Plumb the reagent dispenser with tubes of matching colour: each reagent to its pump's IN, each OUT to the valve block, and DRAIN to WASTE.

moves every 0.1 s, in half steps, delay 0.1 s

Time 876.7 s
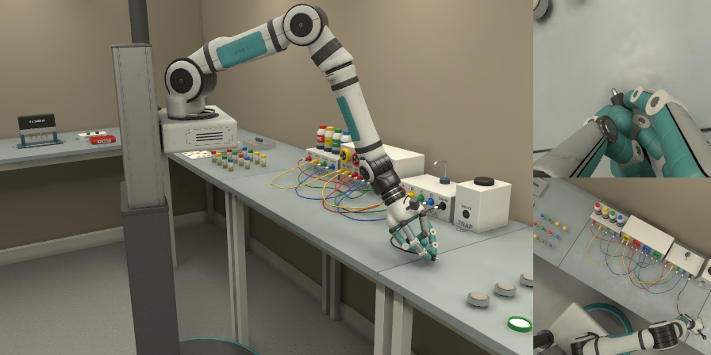C516 R595637554545579458440562551017t500529592i514497649m498493633r507488613l487497649e521498595

R535490531504466511500
R534490533506464510500
R529492534506464510500
R528492535506464510500
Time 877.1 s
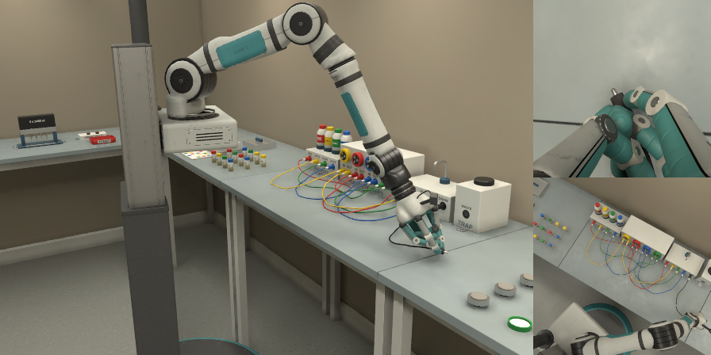C516 R603636562547585474423553534017t500529593i514497649m498493633r507488613l487497649e521497595

R523494535505466509500
R519494533504468507500
R517496532506468506500
R515496533505468504500
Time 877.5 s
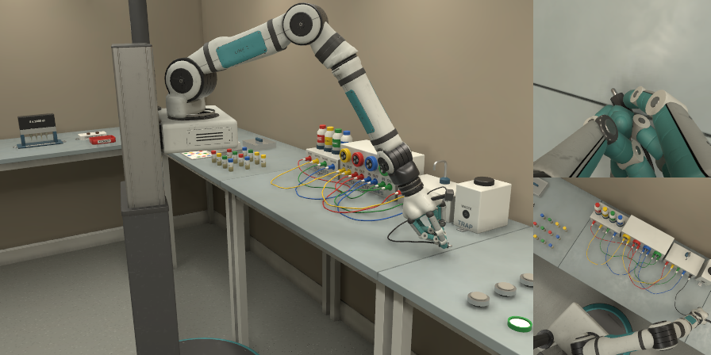C516 R607636569547587487415549518016t500529592i514497649m498493633r507488613l487497649e521498595

R514498536505468504500
R515498540505466501500
R515498540505462501500
R513500541505462501500
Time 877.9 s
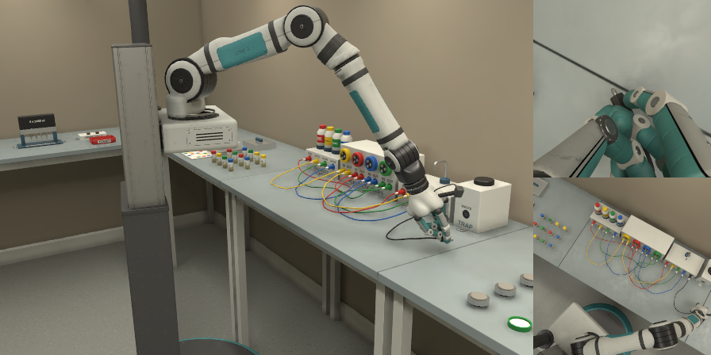C516 R611636579546589504412546494017t500529593i514497649m498493633r507488613l487497649e522500595

R513500541507462500500
R513500541508462498500
R515500540506462494500
R516502539505464492500
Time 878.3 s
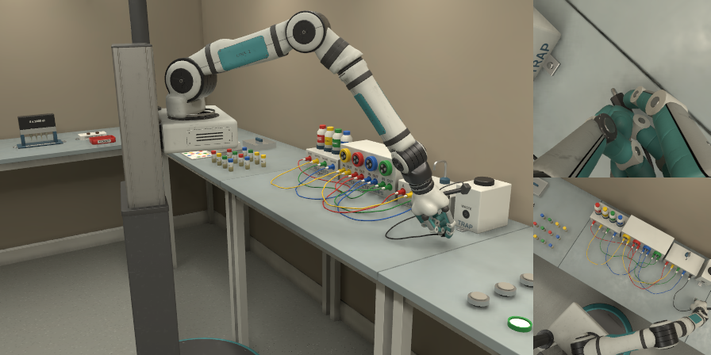C516 R615636588545587521417549472017t500529593i514497649m498493633r507488613l487497649e523504594

R518502538507464491500
R517504536507464491500
R520504534507464489500
R520506534506464487500
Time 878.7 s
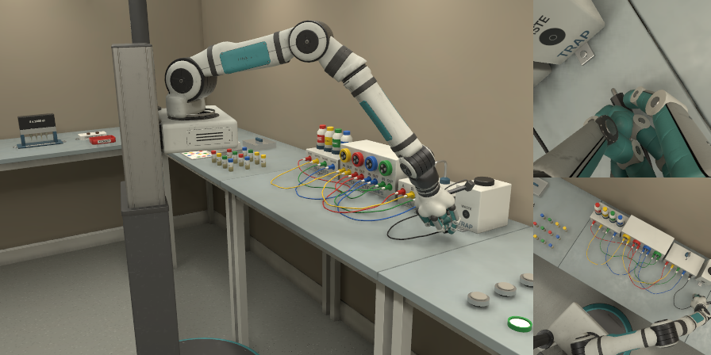C516 R619638596543583536431556454017t500529592i514497649m498493633r507488613l487497649e525510594

R521508532505468485500
R518506526505472485500
R515504521505478488500
R511502514504484491500
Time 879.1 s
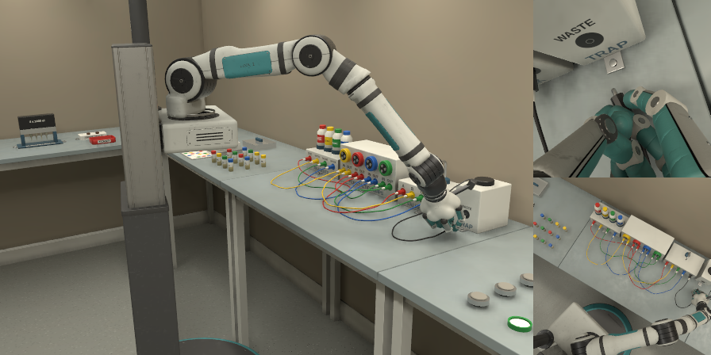C516 R623639601542578546445562444017t500529593i514497649m498493633r507488613l487497649e527518594

R506500510503490493500
hold
hold
hold
R497498502499504498500
